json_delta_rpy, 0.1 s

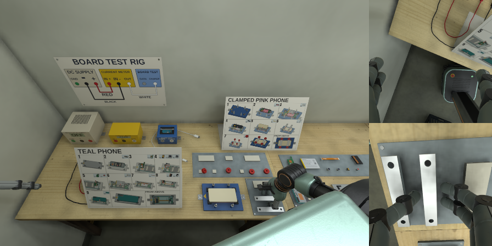R 237 -467 23, 0 0 -100, 94 -34 0, 28, tips 0 -23 146, 12 22 146, -12 22 147. L 466 407 310, 17 0 -98, 0 -100 0, 126, tips 0 75 145, 12 -74 147, -12 -74 147. Base. Head -20 49. Camera 125 -27 833, 62 -22 -76, -34 -94 0

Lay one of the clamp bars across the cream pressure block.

{"right": {"grip": 0.14}}
